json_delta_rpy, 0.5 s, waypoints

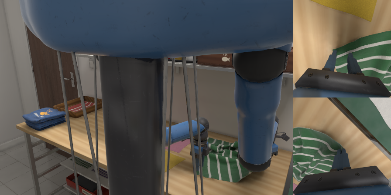R 571 -228 92, 10 -1 -100, -67 -74 -6, 2. L 491 50 35, 0 0 -100, 99 -15 0, 35. Base. Camera -512 -288 724, 81 51 -30, 53 -85 -2

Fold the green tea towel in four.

{"right": {"position": {"x": -0.1, "y": 0.0, "z": -0.1}, "grip": 0.01}, "left": {"position": {"x": -2.6, "y": 7.9, "z": 3.9}, "rotation": {"roll": 0.0, "pitch": 0.0, "yaw": 19.3}, "grip": 0.46}}
